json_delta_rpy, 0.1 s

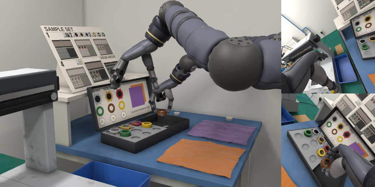R 461 -437 118, -1 -3 -100, 95 -30 0, 34, tips 15 21 124, 24 68 125, 7 70 125, -10 42 59, -22 40 54. L 572 -88 285, 0 0 -100, -97 26 0, 96, tips 15 12 123, 21 -106 124, 4 -106 125, -13 -107 122, -28 -104 102. Base. Camera 584 754 432, -3 -98 -20, -100 3 0

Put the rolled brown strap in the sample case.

{"right": {"position": {"x": 17.5, "y": 9.9, "z": -2.0}, "rotation": {"roll": 0.0, "pitch": -0.2, "yaw": 3.1}, "grip": 0.20}}
